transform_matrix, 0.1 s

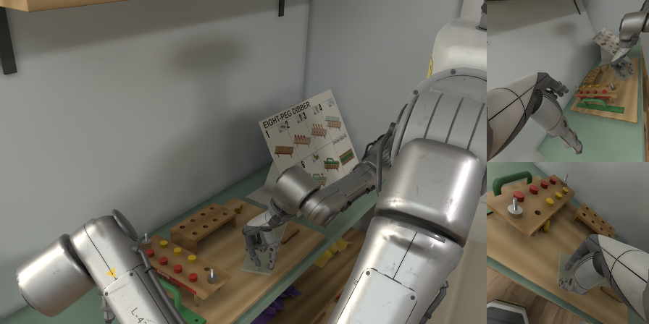R 437 -70 40, -20 3 -98, 97 -15 -21, 9, tips 16 32 134, 16 69 136, 7 47 80, -11 44 71. L 533 311 219, 12 -34 -93, -55 76 -34, 104, tips 9 10 133, 25 -112 135, 7 -113 135, -11 -113 131. Camera 44 778 759, 42 -79 -44, -88 -48 2
right matrix: 0.155 0.967 -0.202 0.437 0.988 -0.151 0.033 -0.070 0.001 -0.205 -0.979 0.040; gripper: 0.009; thumb: 0.016 0.032 0.134; index: 0.016 0.069 0.136; middle: 0.007 0.047 0.080; ring: -0.011 0.044 0.071
left matrix: -0.826 -0.552 0.118 0.533 -0.556 0.759 -0.338 0.311 0.097 -0.345 -0.934 0.219; gripper: 0.104; thumb: 0.009 0.010 0.133; index: 0.025 -0.112 0.135; middle: 0.007 -0.113 0.135; ring: -0.011 -0.113 0.131

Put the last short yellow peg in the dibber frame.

right matrix: 0.162 0.972 -0.169 0.446 0.983 -0.144 0.111 -0.064 0.083 -0.184 -0.979 0.049; gripper: 0.010; thumb: 0.016 0.032 0.135; index: 0.016 0.070 0.136; ring: -0.011 0.043 0.071
left matrix: -0.826 -0.552 0.119 0.533 -0.556 0.760 -0.337 0.312 0.096 -0.344 -0.934 0.219
